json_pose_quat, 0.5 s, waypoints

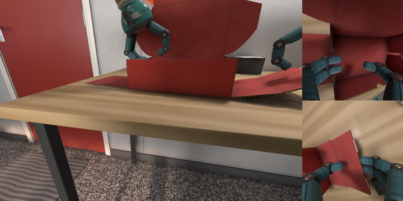R 495 -273 51, 22 15 -96, -50 -83 -24, 37, tips 0 -28 129, 12 24 129, -12 28 132. L 580 55 75, 12 -40 -91, -32 -88 34, 45, tips 0 32 129, 12 -31 131, -12 -30 130. Base. Camera 176 11 94, 93 11 -35, 12 -99 0
{"right": {"position": [0.495, -0.273, 0.051], "rotation": [0.101, -0.953, 0.271, -0.089], "gripper": 0.037, "thumb": [0.000, -0.028, 0.129], "index": [0.012, 0.024, 0.129], "middle": [-0.012, 0.028, 0.132]}, "left": {"position": [0.580, 0.055, 0.075], "rotation": [0.191, 0.966, -0.149, 0.092], "gripper": 0.045, "thumb": [0.000, 0.032, 0.129], "index": [0.012, -0.031, 0.131], "middle": [-0.012, -0.030, 0.130]}, "base": [0.000, 0.000, 0.000]}

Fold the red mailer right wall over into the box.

{"right": {"position": [0.494, -0.262, 0.073], "rotation": [0.101, -0.968, 0.223, -0.054], "index": [0.012, 0.027, 0.131], "middle": [-0.012, 0.025, 0.130]}, "left": {"position": [0.581, 0.054, 0.061], "rotation": [0.202, 0.964, -0.150, 0.081], "gripper": 0.050, "thumb": [0.000, 0.031, 0.130], "index": [0.012, -0.039, 0.135], "middle": [-0.012, -0.033, 0.132]}}
